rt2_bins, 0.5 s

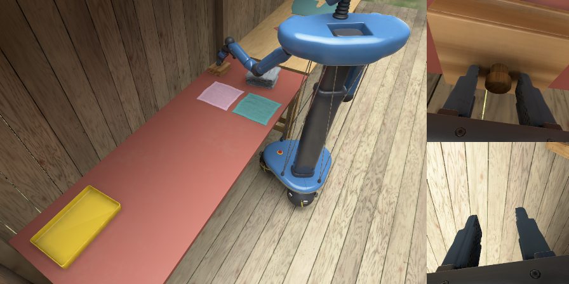R 378 -329 738, 15 -6 -99, 31 95 -1, 44. L 538 647 875, 24 35 -91, -82 57 0, 48. Base. Camera -1462 639 2055, 69 3 -73, 1 -100 -3

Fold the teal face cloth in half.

0 128 128 167 128 128 128 135 128 129 167 128 128 128 126 128 128 128
